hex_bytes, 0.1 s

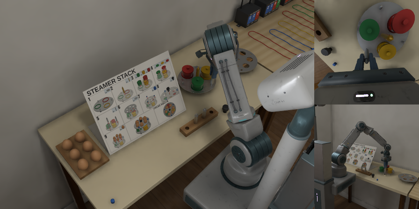R 272 1096 1167, 1 100 0, -33 0 95, 15. Base. Camera 1187, 0 75 66, 100 0 0

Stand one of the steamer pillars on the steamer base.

80080081E800800800FFF800800800
